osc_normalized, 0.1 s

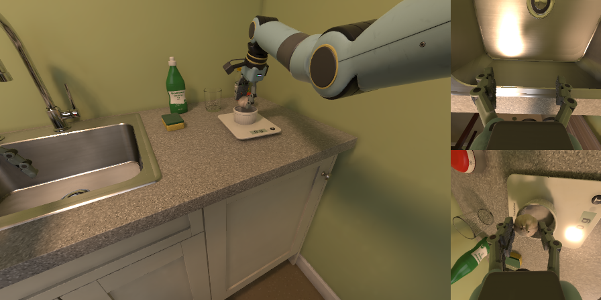R 710 -418 999, 34 0 -94, -94 0 -34, 47. L 615 241 950, 0 0 -100, 0 -100 0, 104. Camera 151 -42 1208, 75 -40 -53, -47 -88 0

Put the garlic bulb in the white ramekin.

[-0.006, 0.000, -0.030, 0.000, 0.000, 0.000, 0.27, 0.000, 0.000, 0.000, 0.000, 0.000, 0.000, -1.00]
